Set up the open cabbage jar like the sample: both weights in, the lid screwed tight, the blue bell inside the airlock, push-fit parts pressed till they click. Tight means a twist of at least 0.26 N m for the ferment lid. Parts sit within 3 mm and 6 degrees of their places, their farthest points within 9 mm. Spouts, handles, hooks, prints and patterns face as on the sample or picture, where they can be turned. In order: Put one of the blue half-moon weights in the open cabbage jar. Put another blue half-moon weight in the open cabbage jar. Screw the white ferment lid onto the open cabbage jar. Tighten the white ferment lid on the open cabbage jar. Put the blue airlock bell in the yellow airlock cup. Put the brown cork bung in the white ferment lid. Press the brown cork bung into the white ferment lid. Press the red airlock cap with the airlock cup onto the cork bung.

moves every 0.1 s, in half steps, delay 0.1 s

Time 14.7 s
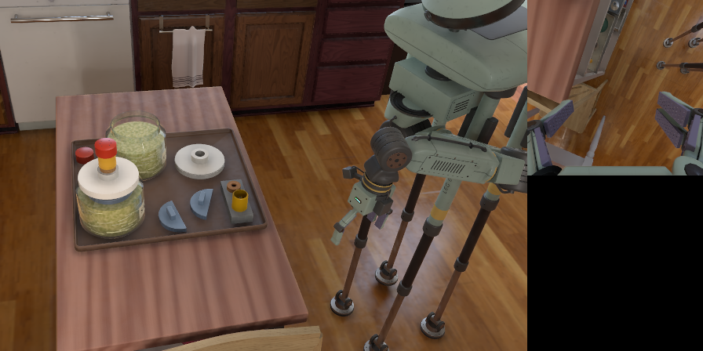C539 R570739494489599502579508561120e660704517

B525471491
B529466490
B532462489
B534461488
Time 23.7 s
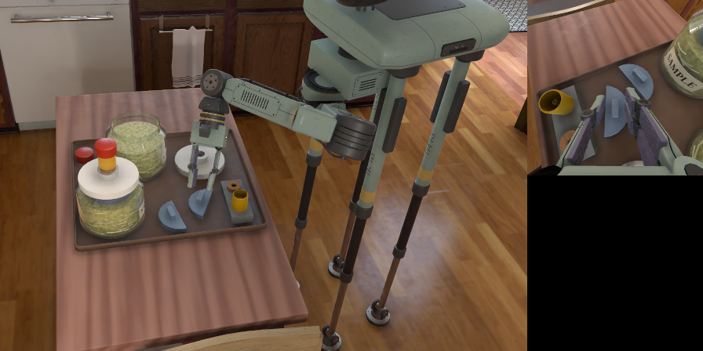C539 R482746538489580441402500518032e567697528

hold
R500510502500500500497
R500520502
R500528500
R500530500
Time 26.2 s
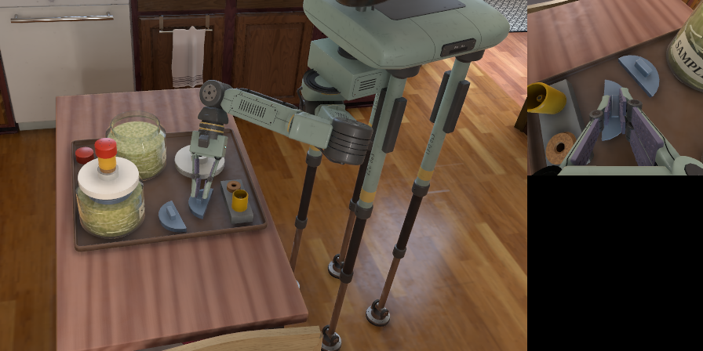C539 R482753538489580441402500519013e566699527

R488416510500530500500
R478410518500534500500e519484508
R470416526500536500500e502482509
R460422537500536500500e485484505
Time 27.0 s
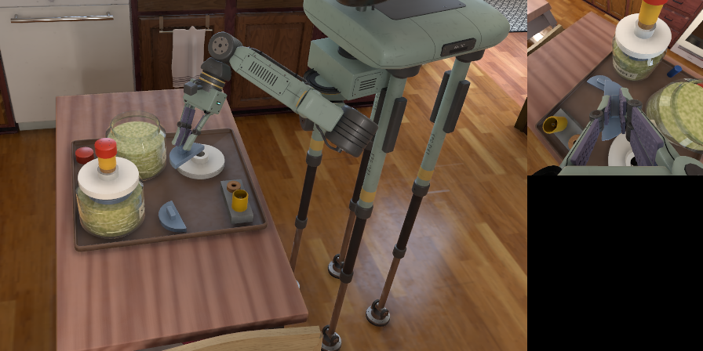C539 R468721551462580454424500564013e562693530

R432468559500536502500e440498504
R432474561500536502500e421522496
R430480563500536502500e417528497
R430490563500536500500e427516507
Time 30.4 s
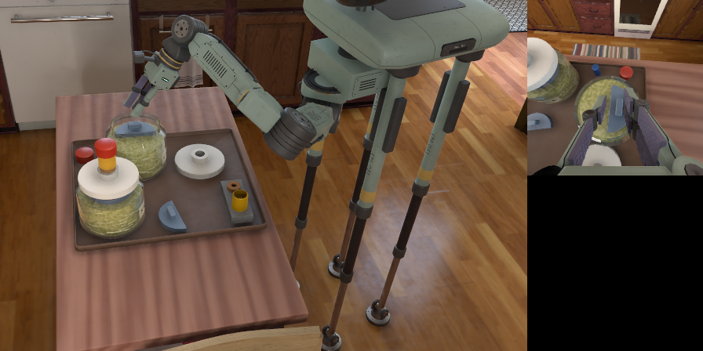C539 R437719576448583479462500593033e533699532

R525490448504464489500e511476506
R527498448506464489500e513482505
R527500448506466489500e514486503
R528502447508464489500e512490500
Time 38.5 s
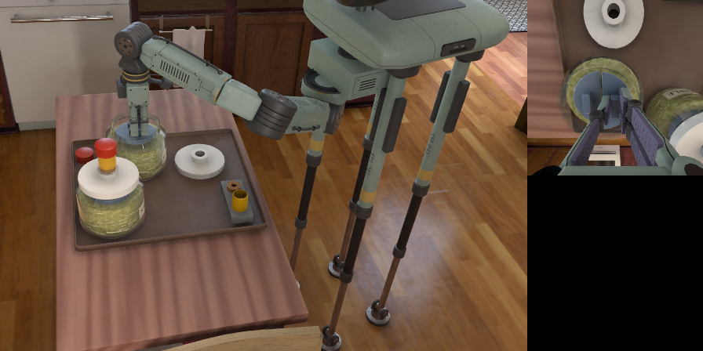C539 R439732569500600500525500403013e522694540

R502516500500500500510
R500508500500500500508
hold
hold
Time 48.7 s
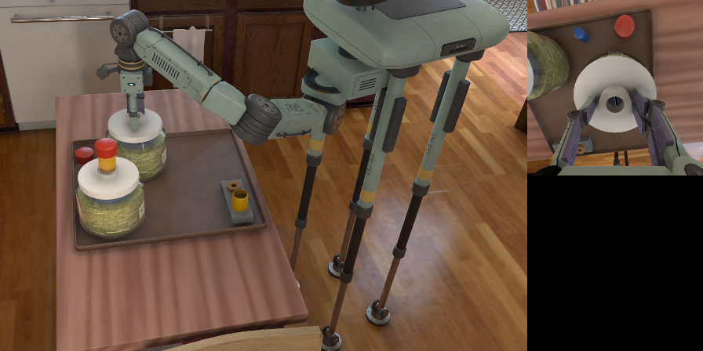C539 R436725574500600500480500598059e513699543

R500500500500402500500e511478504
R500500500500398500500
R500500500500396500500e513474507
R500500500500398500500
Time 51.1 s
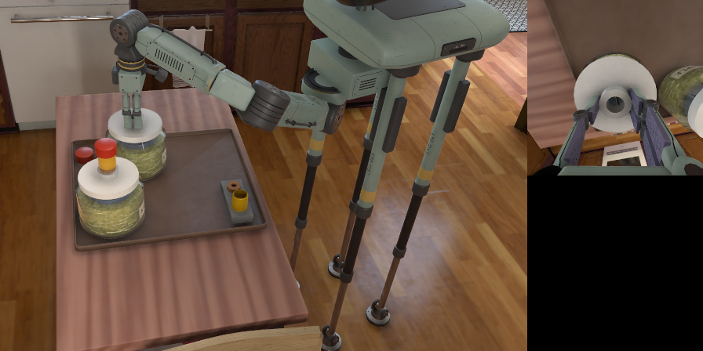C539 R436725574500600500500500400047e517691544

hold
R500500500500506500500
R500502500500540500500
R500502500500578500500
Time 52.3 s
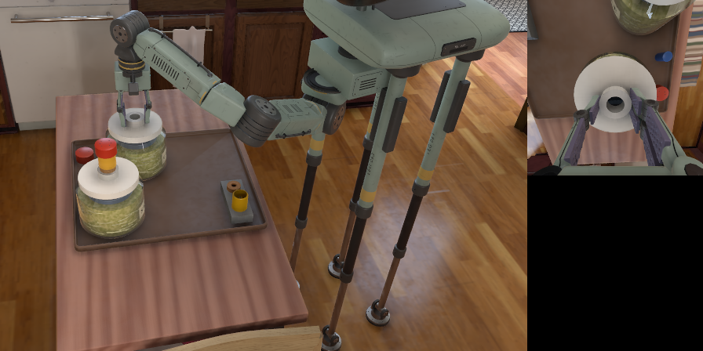C539 R436725574500600500400500499046e513700542

R498510500500598500500e498508498
R498510500500600500500e501506496
R498510500500598500500e505498497
R498512500500596500500e501506496
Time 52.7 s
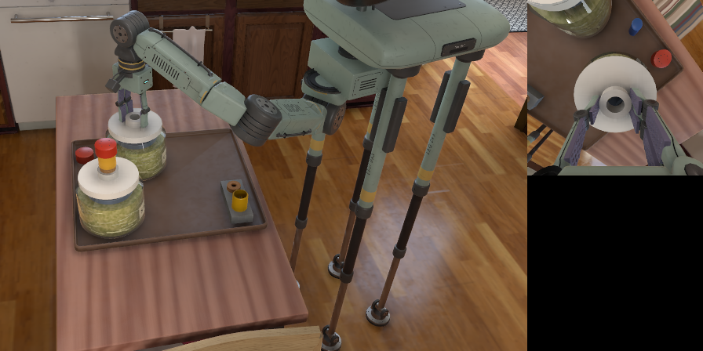C539 R436726574500600500424500566046e513700542

R498512500500590500500e499512496
R498512500500578500500e504498499
R498512500500560500500e506494499
R500512500500546500500e503504496
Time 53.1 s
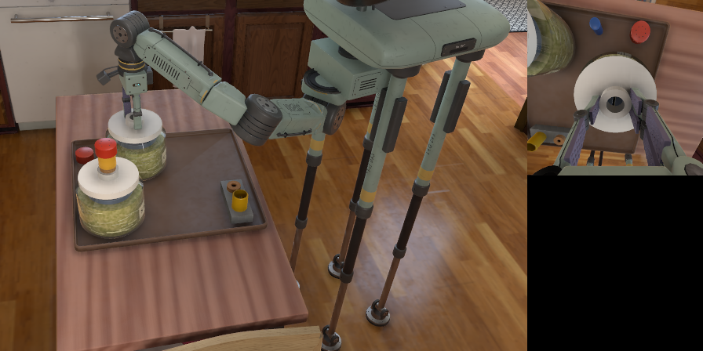C539 R436726574500600500468500595046e513700542

R500512500500534500500e499510496
R500512500500524500500e499510496
R498512500500516500500e499508496
hold
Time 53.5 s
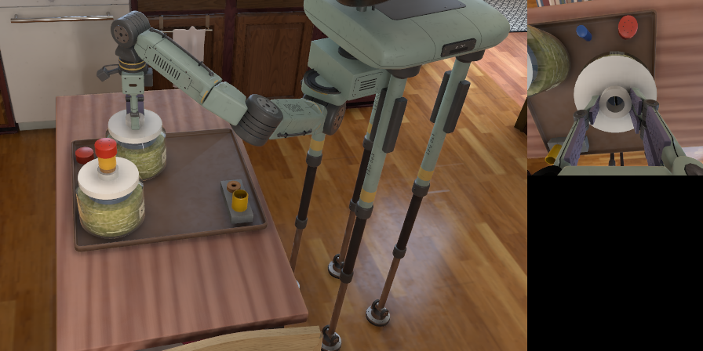C539 R436726574499600500486500599046e513700542

hold
hold
R500506500500504498500
R500502500500500498514
R500500500
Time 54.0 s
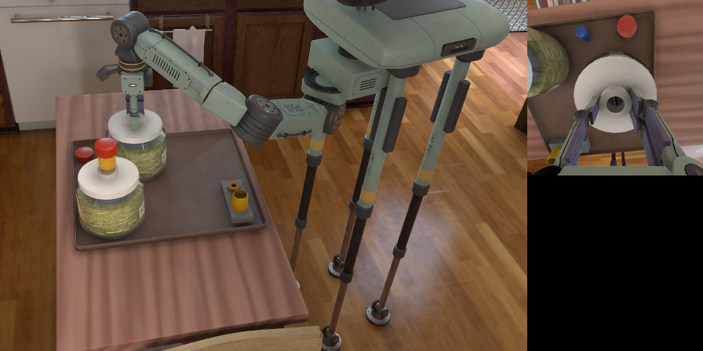C539 R436726574500600500487500599046e513700542

R500500500500500500500
hold
hold
hold
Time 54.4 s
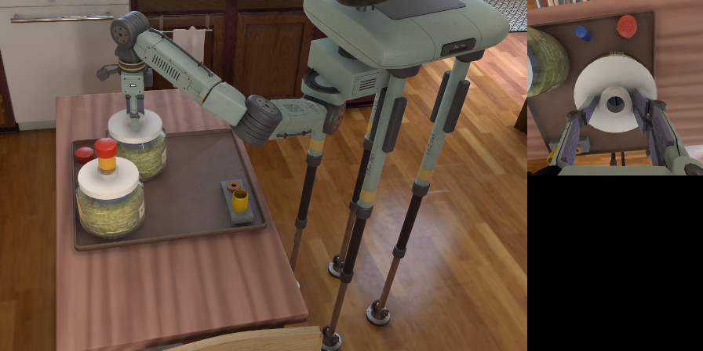C539 R436726574500600500487500599060e513700542

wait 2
R500484500
R496466497
R482452486500496502500
R463450472499492506480e486472530
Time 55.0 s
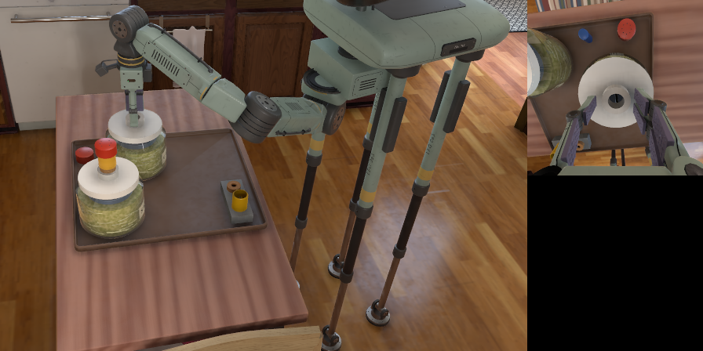C539 R435719573499600500486500599060e512698545

R440472453498490508500e477480532
R425498439498488510500e467498530
R420528434496486509500e464514523
R423548437496486511500e466524515
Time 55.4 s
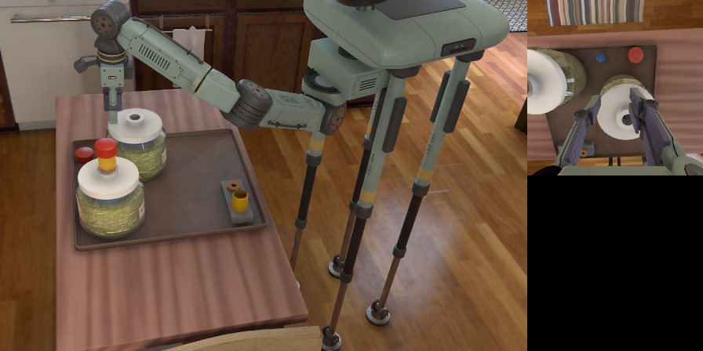C539 R423717563494600499479499598042e507695550

R432566445496486511500e477534503
R444582454496488511500e486542489
R460590467496488509500e501548476
R476590479496488509500e509544467
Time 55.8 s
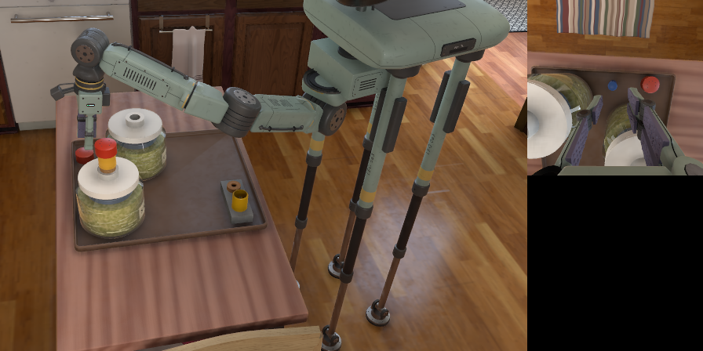C539 R409734551487599496468500595040e501704550

R488570491496492507500e514534470
R496546497499496506500e511522478
R500520500
hold
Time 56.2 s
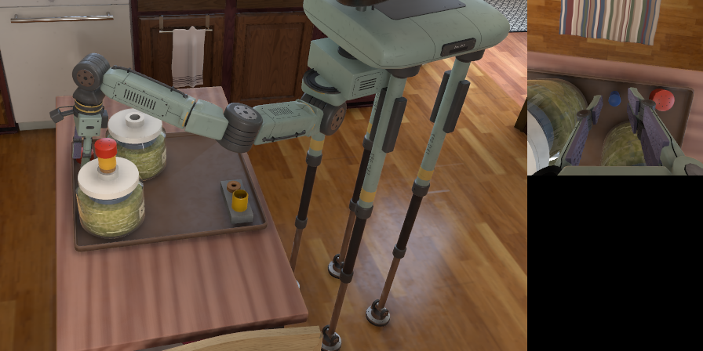C539 R407744550484598494464500593040e504710546

R500500500500500500500
hold
R500502500500500500497
R500512500
R500524500
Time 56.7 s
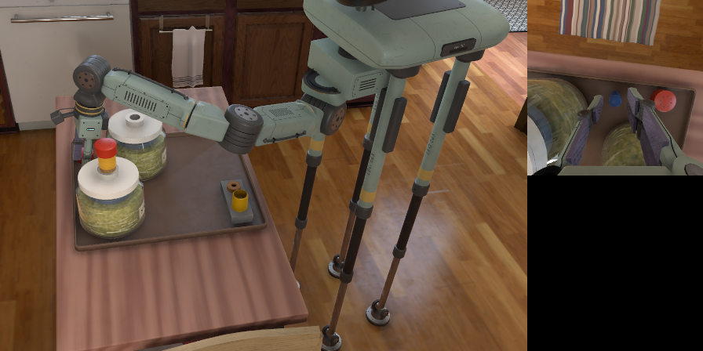C539 R407745550484598494464500593037e504710545

R500528500
R500524500
R500514500
hold
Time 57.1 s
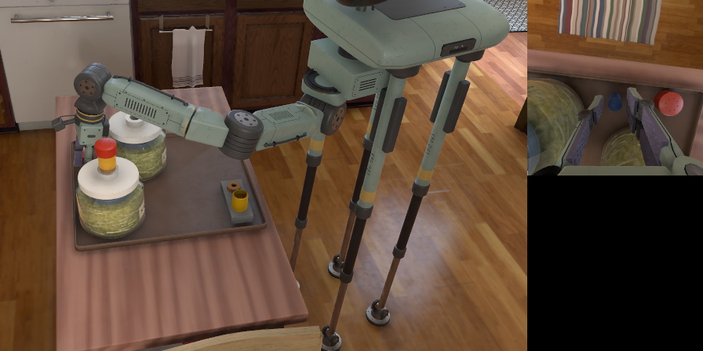C539 R407750550484598494464500593037e504713544

hold
R500500500500500500481
hold
hold
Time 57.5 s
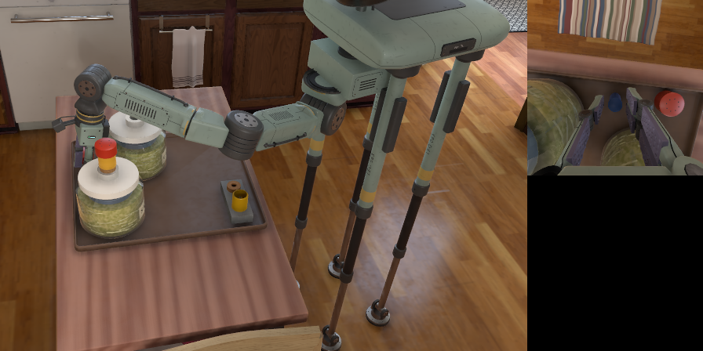C539 R407750550484598494464500593030e504713544

hold
hold
hold
R500500500500500500495
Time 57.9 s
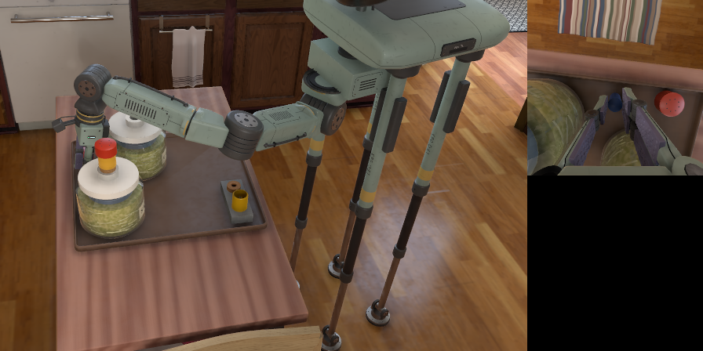C539 R407750550484598494464500593023e504713544

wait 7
R500480500500496500500
R502456500500494500500
R513426499500490500500e501458515
R523408497500488500500e509448514
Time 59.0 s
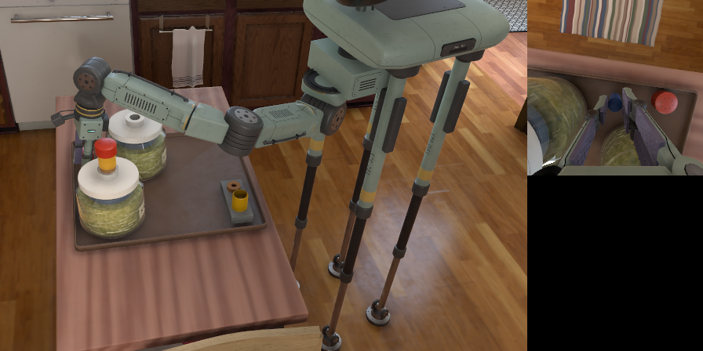C539 R408742550484598493460500592023e504709546

R540402492500486500500e519444506
R557414490500484500500
R575430485500484500500
R590444482500486498500
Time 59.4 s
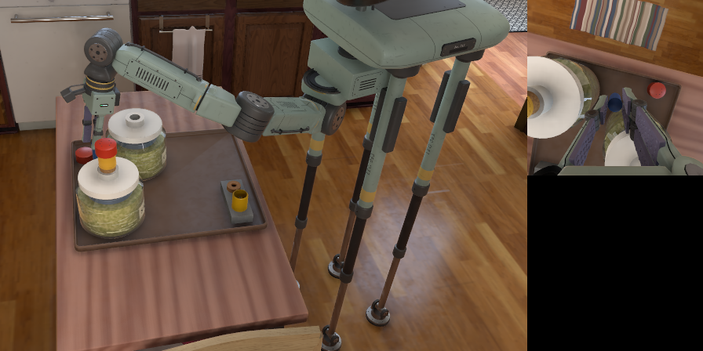C539 R420723548484598491450500587023e512699544

R600462480500486498500e580482458
R603478479500484498500e589486457
R605490477500484498500e595494458
R609498478502484498500e594498462
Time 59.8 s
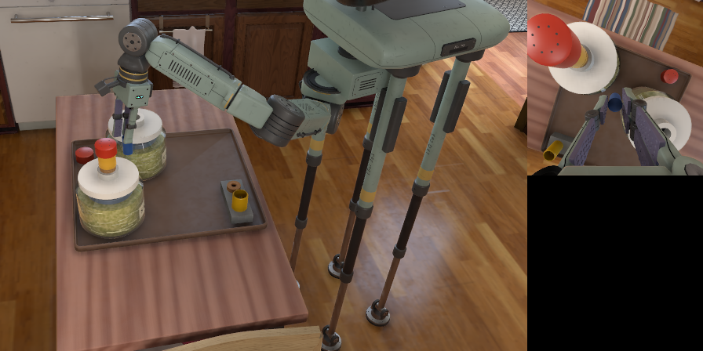C539 R441717543485598489441500581023e531696535

R607506477502486498500e595506467
R609512478500484498500e598512469
R606516479501484496500e595516475
R606520479503484496500e598518480
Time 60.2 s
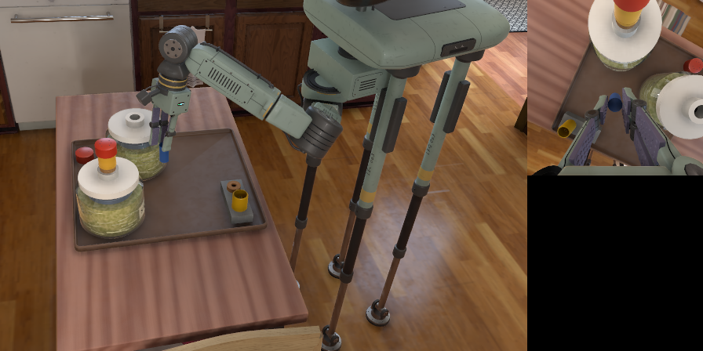C539 R464719539486598487432500573023e552698528

R605522479502486498500e599522486
R603524479500486498500e608508500
R605528477500484498500e616500512
R603528479502484498500e610512513
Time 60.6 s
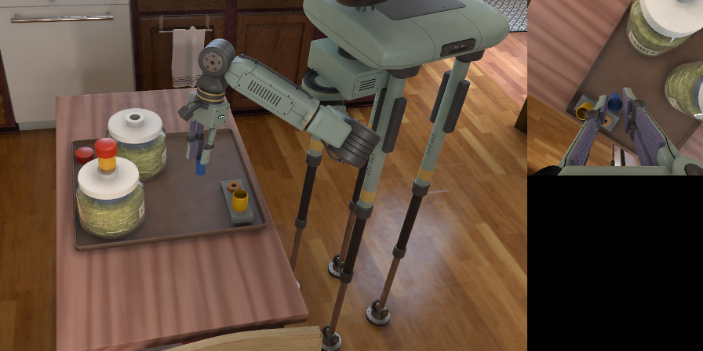C539 R487724534488598486424500565023e575700528

R596530481502486500500e599522515
R585532483500488498500e596504528
R562528488500490498500e572494529
R536520493e543502517
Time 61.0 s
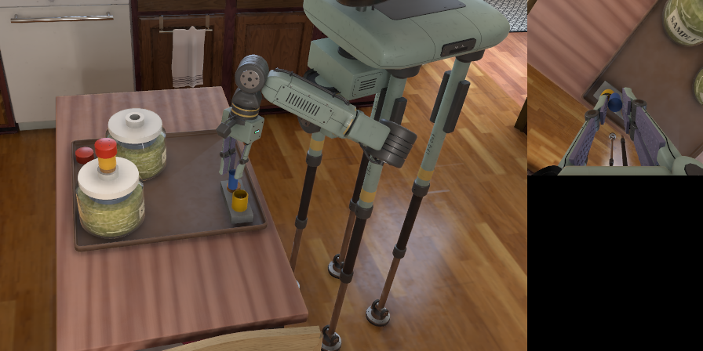C539 R504730531490598485419500558023e595701533

R515510495
R505504497
R500500500500498500500
hold
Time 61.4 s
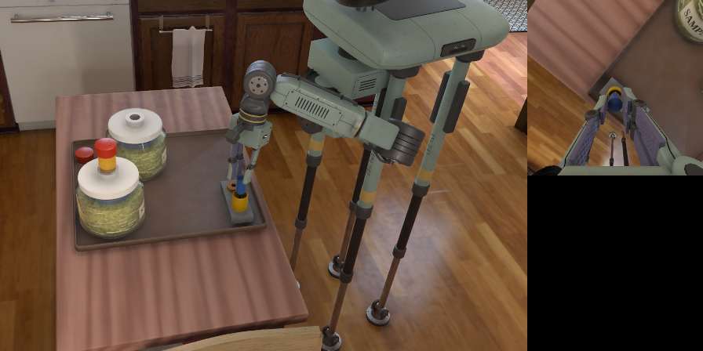C539 R506731530490598486418500557023e597702533

hold
R500510500
R500522500
R500534500
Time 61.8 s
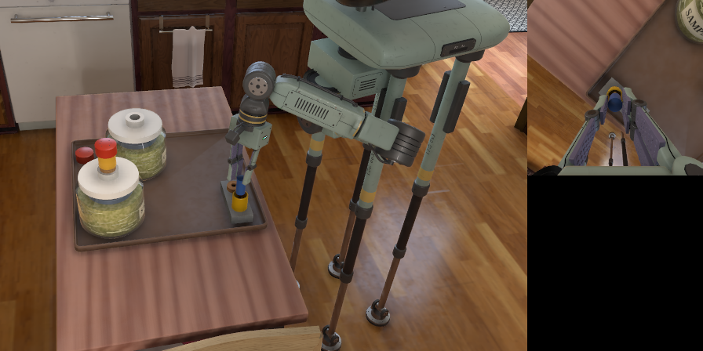C539 R506734530490598485418500557023e597704533

R500540500
R500536500e507514497
R500528500e506508499
R500520500e504508499
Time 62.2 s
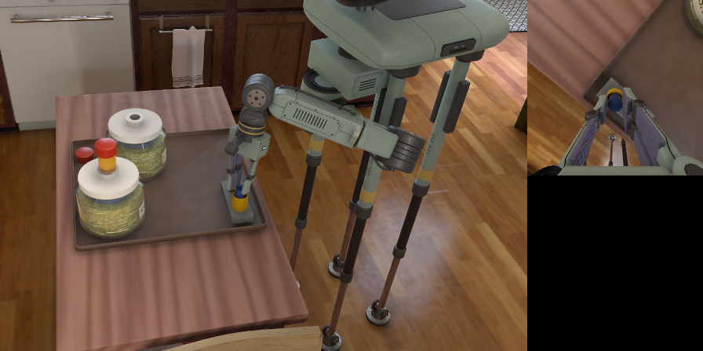C539 R506740530490598486418500557023e598707532

R500516500500500500512e502508498
hold
R500502500
hold
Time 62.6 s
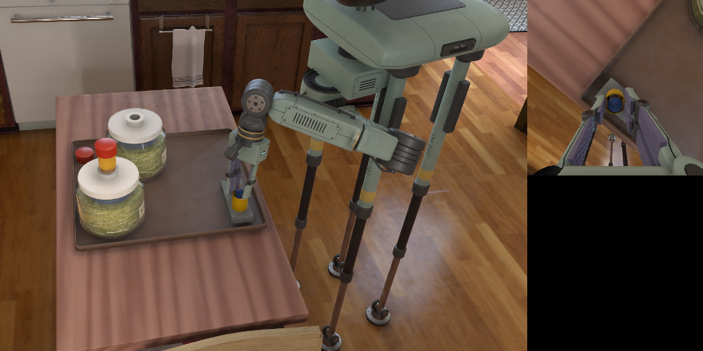C539 R506743530490598485418500557035e599708532

hold
hold
R500484502
R498470510498498502515
R491472541493494505500e494470509
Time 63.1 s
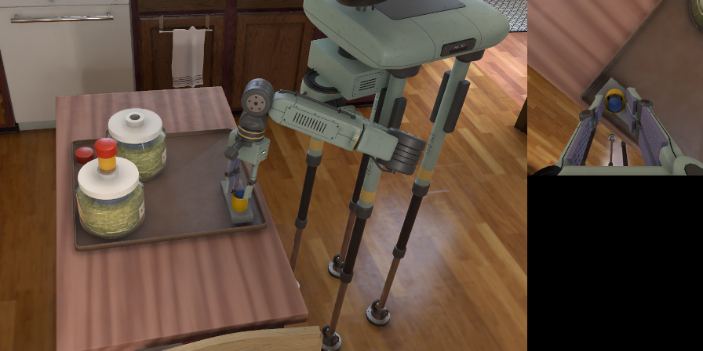C539 R506741531490598485418500557035e598707532

R485486572488490508500e492464511
R483514580488490508500e488468508
R486538567488490508500
R492542537493492505500
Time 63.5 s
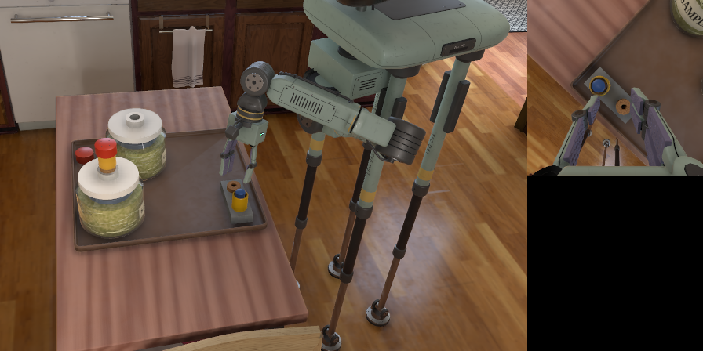C539 R503741545486596476414500551050e596700534

R497534516495494503500
R500518502
hold
R500500500
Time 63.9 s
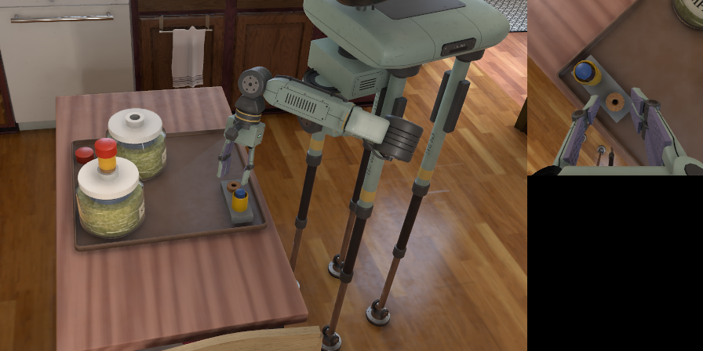C539 R503747548485595472412500548050e596700533

hold
R500502500500500500497
R500514500
R500526500
R500530500e504508499
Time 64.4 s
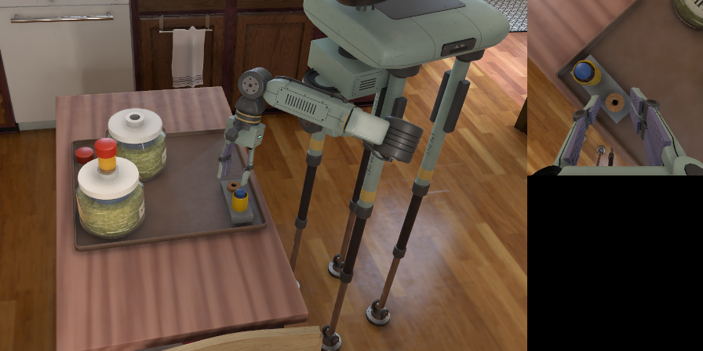C539 R503748548485595473412500548047e595702533

R500526500e504506499
R500514500e502504498
Re500502498
hold
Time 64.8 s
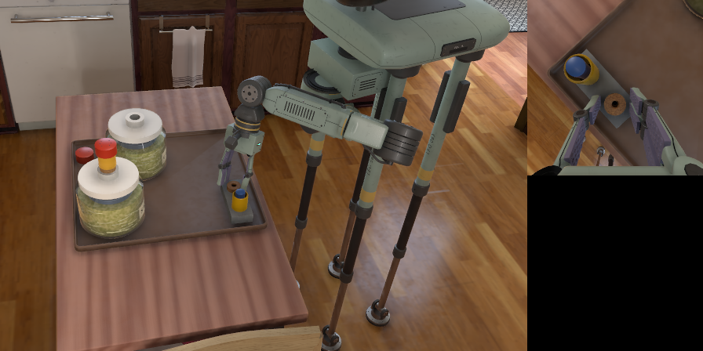C539 R502753548485595473412500548047e596702533

R500500500500500500460
R500500500500500500460
R500500500500500500460
R500500500500500500460
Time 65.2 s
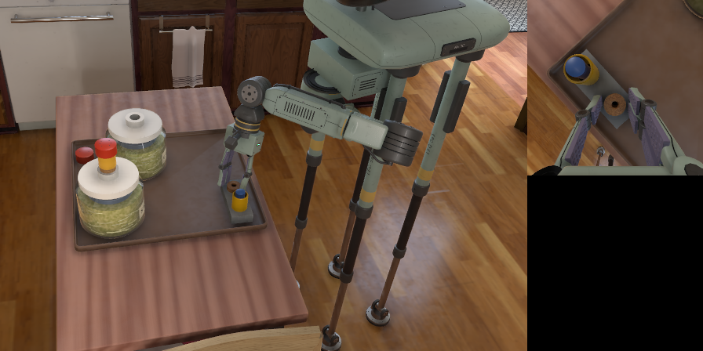C539 R502753548485595473412500548036e596702533

R500500500500500500464
hold
hold
hold
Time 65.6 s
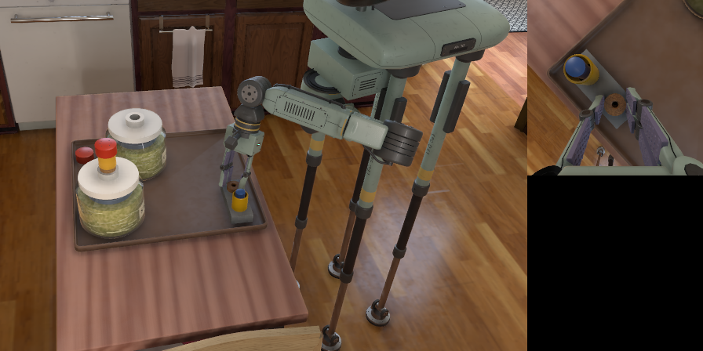C539 R502753548485595473412500548035e596702533

hold
hold
R500486500
R498470502500502500500
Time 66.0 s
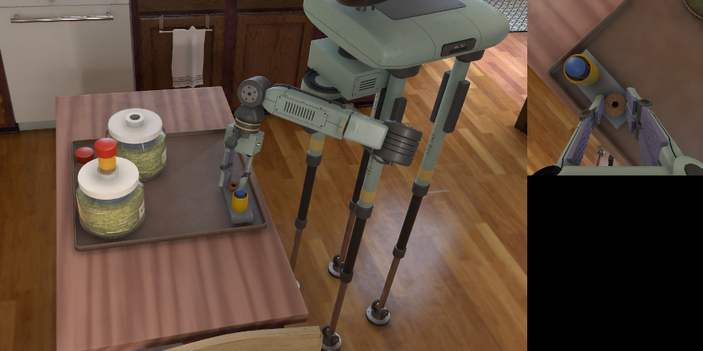C539 R502752548485595473412500548034e596702533

R484452507500510500500e487482501
R467440513500518500500e467474499
R442432523500524500500e442468494
R422432529500528500500e419472487
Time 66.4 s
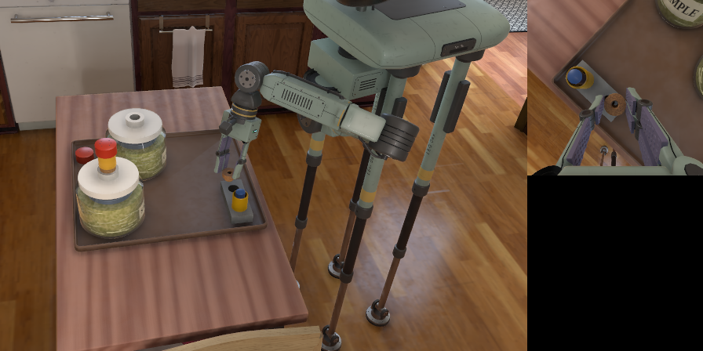C539 R496740551482595475418500558034e589697532

R411436533500530500500e395492476
R409440536500532500500e390498479
R406446538500532502500e397486495
R406450538500530502500e407476507
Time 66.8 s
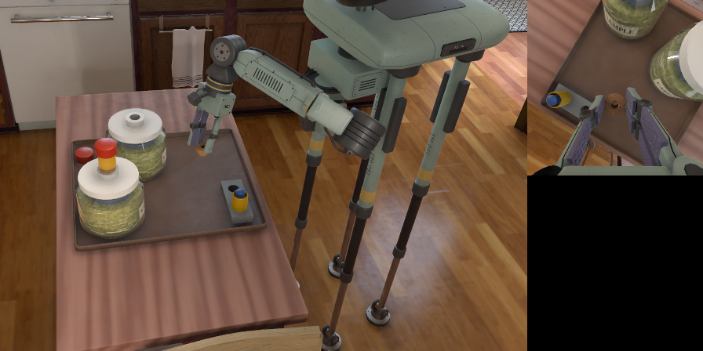C539 R476727558477595480434500575034e566694529

R404450537500530502500e405476515
R402454537500532502500e395496513
R402458539500532502500e387512513
R400462538500530502500e393506523
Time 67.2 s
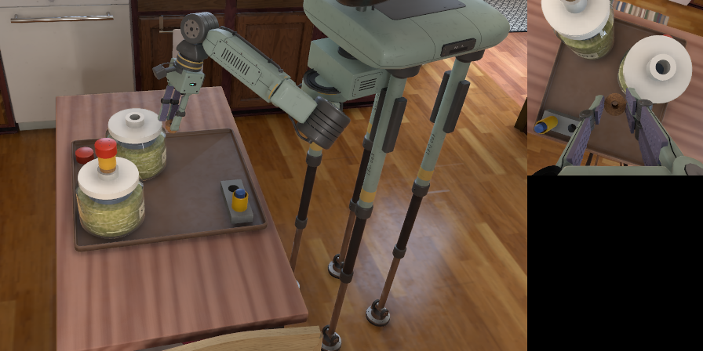C539 R456716566473595486453500588034e544692532

R402470537500528502500e410494532
R409480536500526502500e422494533
R438502524500520502500
R465516511500514502500
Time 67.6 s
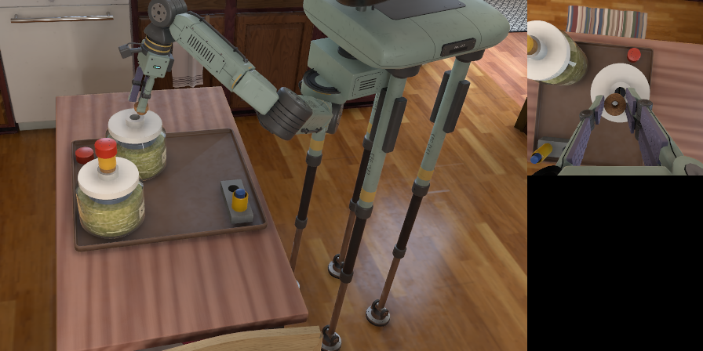C539 R438712574472595491470500595034e526692539

R487514503
R498506502500502502500
hold
hold
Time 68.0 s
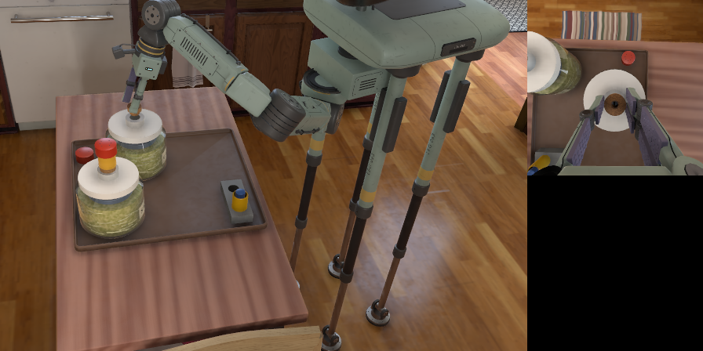C539 R436714574470595491473500596034e526693538

hold
hold
R500508498
R500514498
R498518500
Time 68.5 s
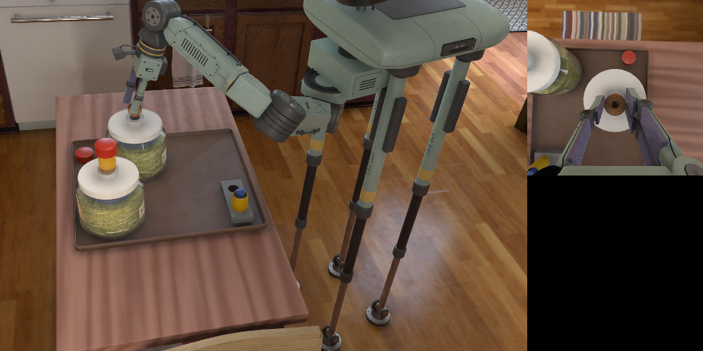C539 R436716574470595491473500596034e526694538

R500518500
R500516500
R500514500500500500513
hold
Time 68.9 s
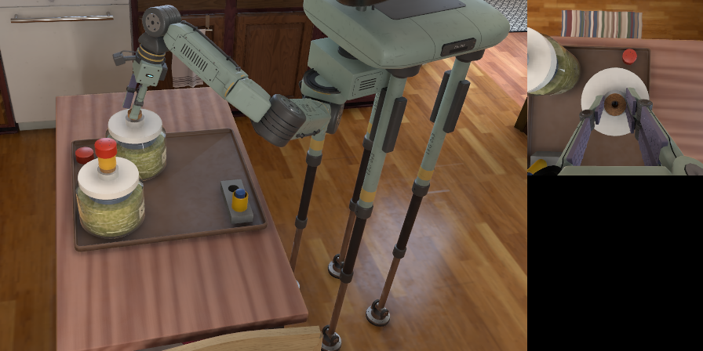C539 R436719574470595491473500596034e526696537

hold
hold
hold
hold
R500498500501500494500
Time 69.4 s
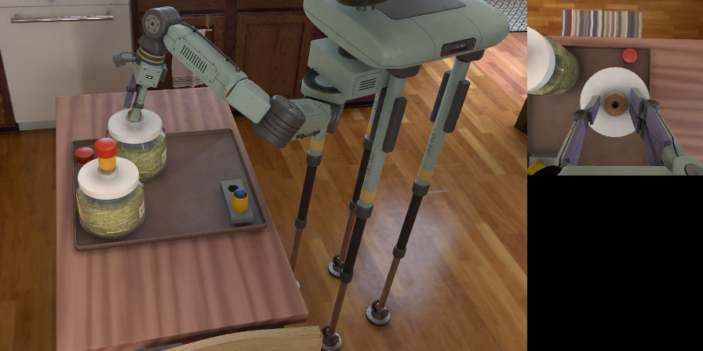C539 R436720574470595491473500596048e526696537

R500496500505500487500
R500496500506500479500e473488521
R502494500508500473500
R502492500508500471500
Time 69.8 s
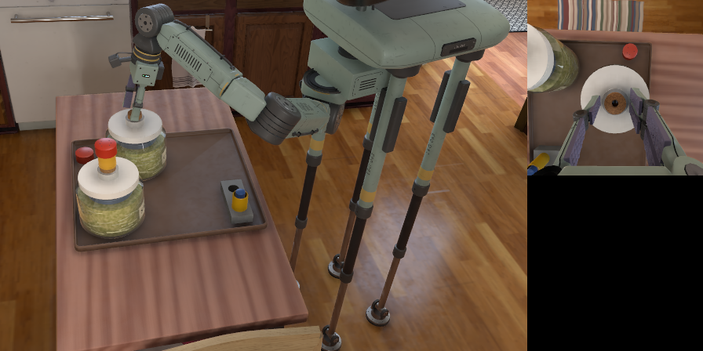C539 R436719574482598495473500596048e520694541

R502492502508500473500
R500496500504500480500
R500496500502500488500
hold
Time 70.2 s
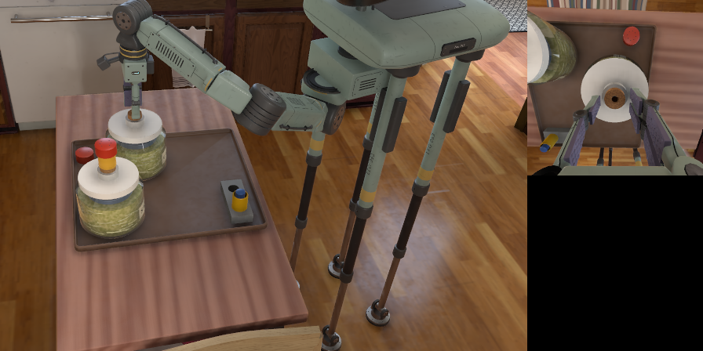C539 R436717574499600500473500596048e513694545

hold
hold
R500500500500500500467
hold
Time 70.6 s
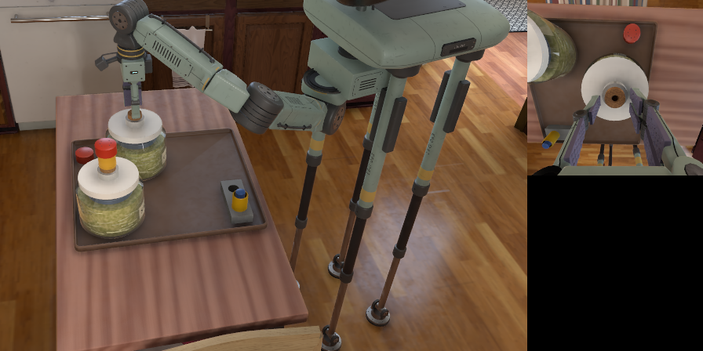C539 R436717574500600500473500596046e513694546

hold
hold
hold
hold
